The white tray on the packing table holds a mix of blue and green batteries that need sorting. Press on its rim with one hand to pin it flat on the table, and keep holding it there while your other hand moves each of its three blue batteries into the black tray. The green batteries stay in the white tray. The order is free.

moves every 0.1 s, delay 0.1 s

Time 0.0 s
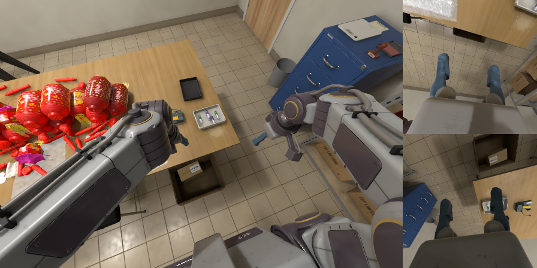C568 R553611289500600500406500466072e541526235 L475605279500600500594500534072e453533223

hold
B501500497
B502501489
B504502478
B507502466
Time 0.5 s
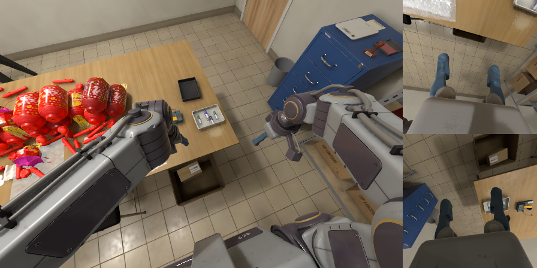C568 R554611289500600500406500467072e541526235 L476605280500600500594500533072e453533223

B510502456
B511503447
B513504439
B514504432
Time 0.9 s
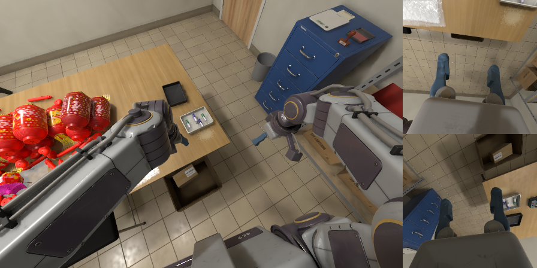C567 R554609296500600500405500468072e541524242 L476604288500600500595500532072e453531230

B516504426
B516504422
B517504420
B517504420
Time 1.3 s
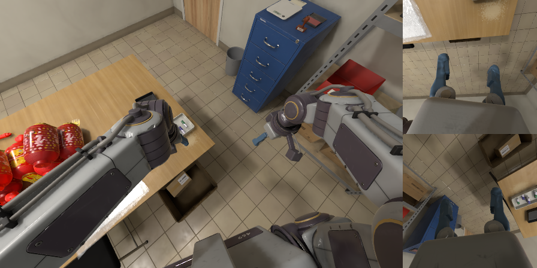C567 R557610292500600500405500470072e543525239 L479605286500600500595500530072e455532227

B517504421
B516504424
B515504428
B514504433
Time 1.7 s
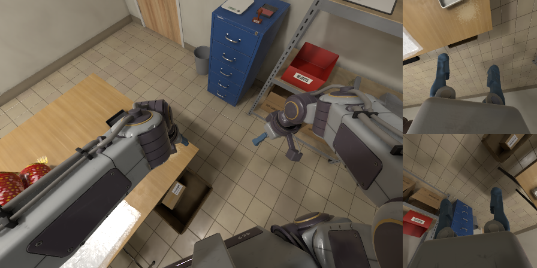C568 R556610290500600500405500468072e542525236 L478605282500600500595500532072e454532223

B512503441
B510503449
B508502459
B507502469
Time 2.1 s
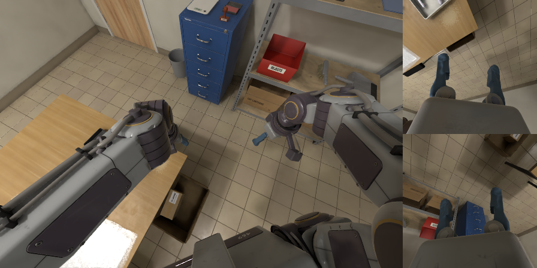C567 R554613296500600500405500468072e540527242 L476607288500600500595500532072e452535230

B504501480
hold
hold
hold
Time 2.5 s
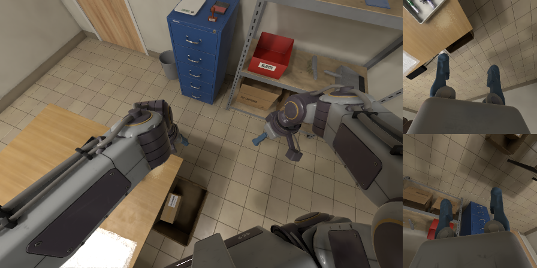C567 R554608290500600500406500467072e542522236 L477602282500600500594500533072e453530225

hold
hold
hold
R486503500497505502460 L494502500501497501460
R470507501494511505460 L487505500503494501460
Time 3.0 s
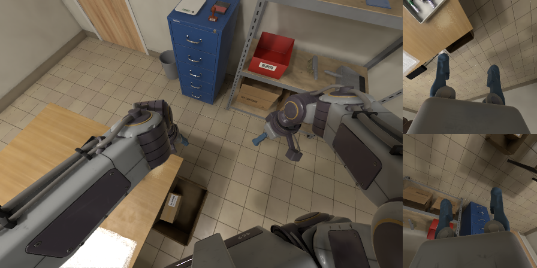C567 R554612292500600500406500466072e541527238 L476607283500600500594500534072e453534226

R453511502492515507460 L479508500504491502460
R442513502491517508460 L473510500505490502460
R435515502490519509460 L469512500505489503462
R432515502489520509460 L465513500505489503500
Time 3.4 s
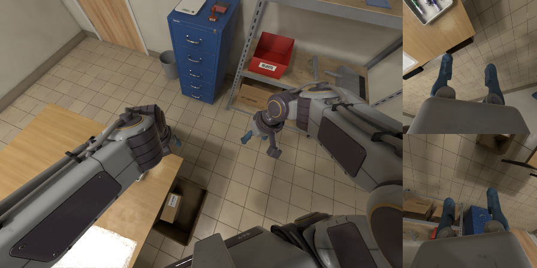C567 R541615293494600493402492480055e543527243 L470609283498600504591500541056e450534225

R431515502489521510460 L463514500505489503500
R431515503489521510463 L463514500505488503500
R431515503489522511500 L463514500506488503500
R431515503488522511500 L463514500506487503500
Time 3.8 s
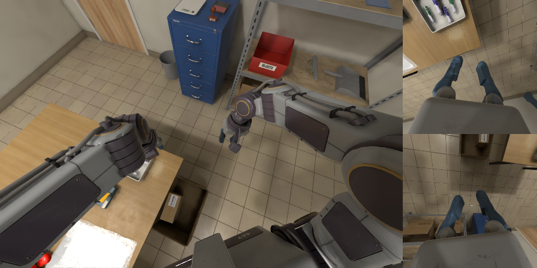C567 R518620293481597483402482505019e545531254 L458614283494599509585500553026e444534224

R431515503488523512500 L463515500506487503500
R430515503488523512500 L463517500506487503500
R430514503488523512500 L464518500506487503500
R431515504488523511500 L465519500506487503500
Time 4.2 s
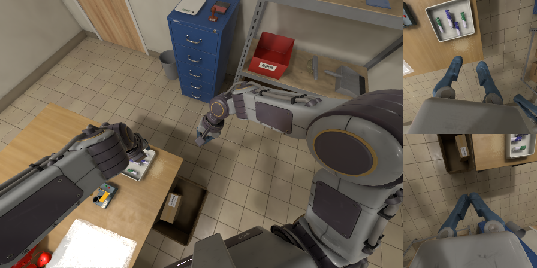C567 R496626294465591477409473533000e544539266 L446619283489598515576499565026e438536223

R431516504488523511500 L466520500506487503500
R432518504488523511500 L467522500506488503500
R433521504488523511500 L469524500506488503500
R435524504488523511500 L471526500506488503500
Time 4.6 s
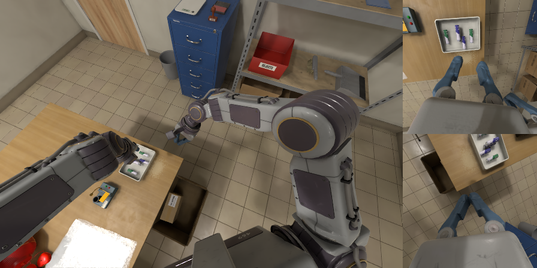C567 R473631296449582476424470559000e539551275 L434626283483597519565496576026e433538224

R437529504489522511500 L474527500505488503500
R440533505490522510500 L477528499505488503500
R446538504490521510500 L482526499505489503500
R453540503490520509500 L486524499505489503500
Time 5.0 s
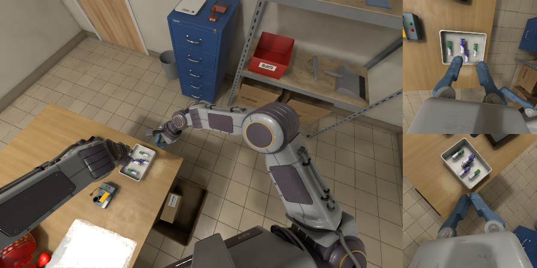C567 R451640297435573480445473579000e531567281 L425635283477595522554493584026e429543227

R464537503491519509500 L491520500505490503500
R474531503492517508500 L493516500505491502500
R485520502495512506500 L496510500
R493510501497507503500 L498505500502497501500
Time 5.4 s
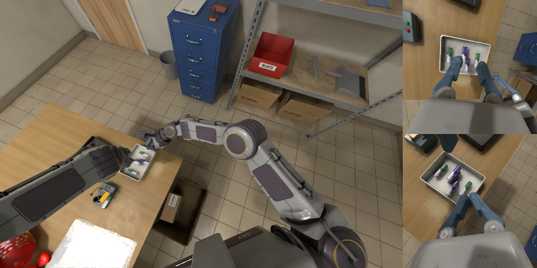C567 R438652298424564487466478591000e525584281 L421642283471593524544490589026e428547231

hold
hold
hold
hold
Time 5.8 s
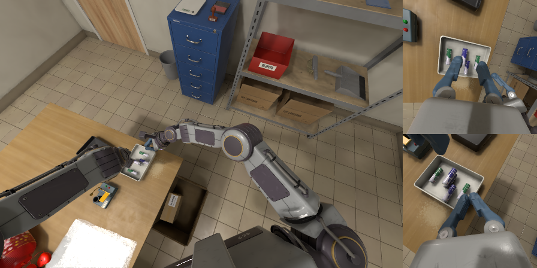C567 R436655298422562490472480594000e525587281 L421643283470592525542489590026e428548232

R500508500 L500506500
R501517500 L501513500
R501521499 L501519500
R501520499 L501521500
R501515500 L501519500
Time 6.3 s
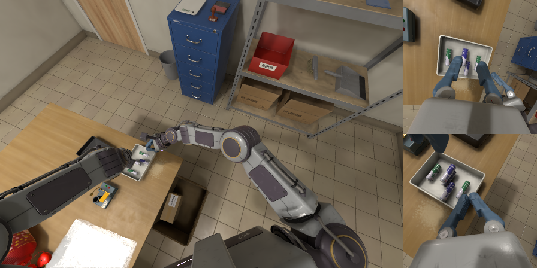C567 R436659298422562490472480594000e524591281 L421647283470592525542489590026e428550233

R501511500 L501516500
R500506500 L501510500
R500505500501500500500
L500502500
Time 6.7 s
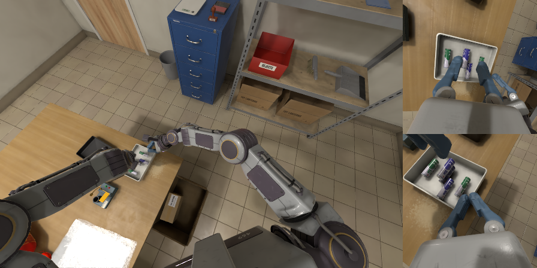C567 R436662298422561490472480594000e524594280 L421652283470592525542489590026e427553236

hold
hold
hold
L500509500
L500518500
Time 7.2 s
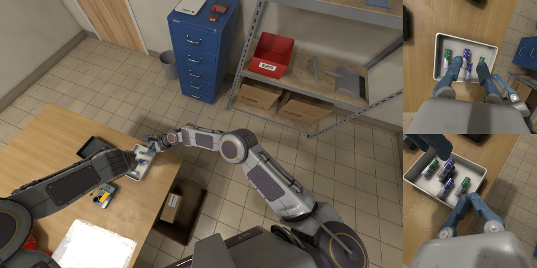C567 R436662298421561490472479594000e524594280 L421653283470592525542489590026e427554236

R501505500 L500524500
L500523500
L500518500
L500514499
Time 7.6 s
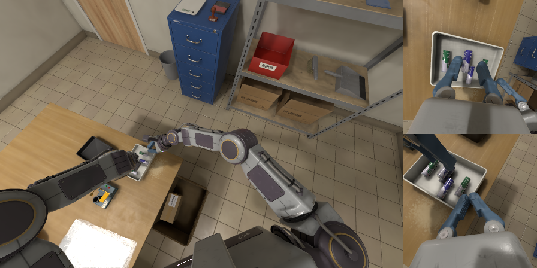C567 R436662298421561490472479594000e524594280 L421659283470592525542489590026e427558240

L500510499
L500507499
L500504500
hold
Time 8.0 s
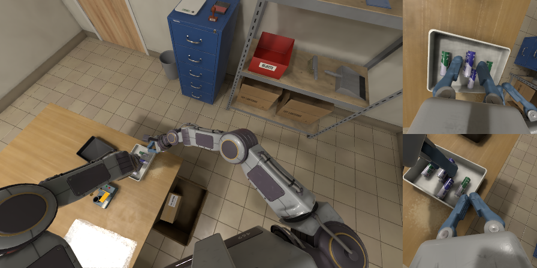C567 R436662298421561490472479594000e524594280 L421664283470592525542489590026e427561241

hold
L501500500500500500474
hold
hold
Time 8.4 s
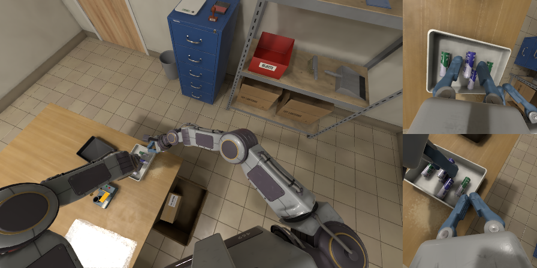C567 R436662298421561490472479594000e524594280 L421664283470592525542489590025e427562241

hold
hold
hold
hold
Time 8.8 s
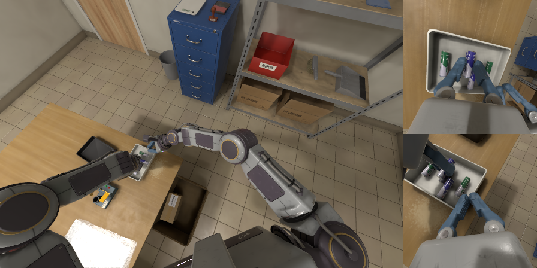C567 R436662298421561490472479594000e524594280 L421664283470592525542489590012e427562241

hold
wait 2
L500490499
L497481500
L484474501
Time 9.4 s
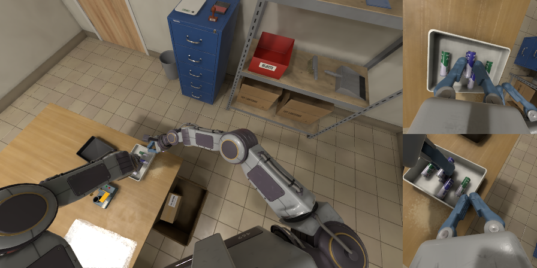C567 R436662298421561490472479594000e524594280 L421662283470592526542489590011e427561241

L469476502
L454485503
L446494504
L442501505
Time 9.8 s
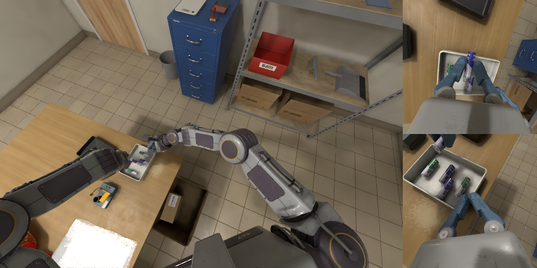C567 R436662298421561490472479594000e524594280 L410655284470592525542489590011e424556236

L440503504
L440504504
L442504504
L449503504
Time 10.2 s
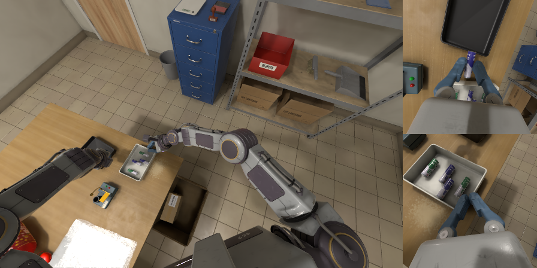C567 R436662298421561490472479594000e524594280 L390656286470592525542489590011e416560232

L458503503
L474502501
hold
L497500500
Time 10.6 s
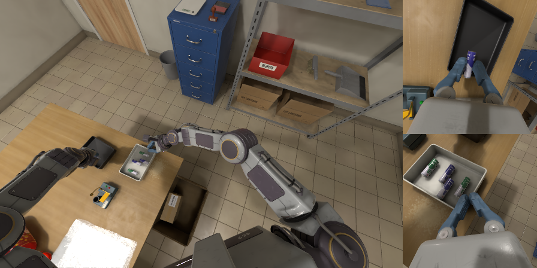C567 R436662298421561490472479594000e524594280 L377657287470592525542489590011e412566232

hold
L500500500
hold
L501506500
L502516500
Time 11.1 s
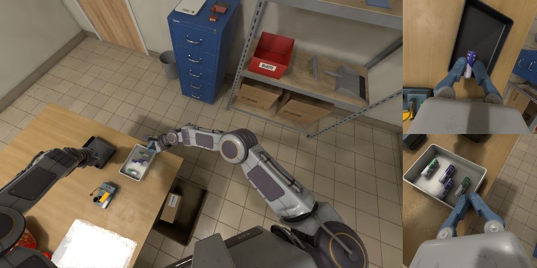C567 R436662298421561490472479594000e524594280 L376657287470592525542489590011e412566232

L503523500
L503524500
L502520500
L501515500
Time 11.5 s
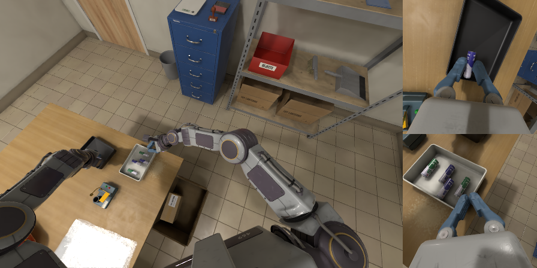C567 R436662298421561490472479594000e524594280 L377663287470592525542489590011e412570234

L501510499
L501507500
L501504500500500500510
hold
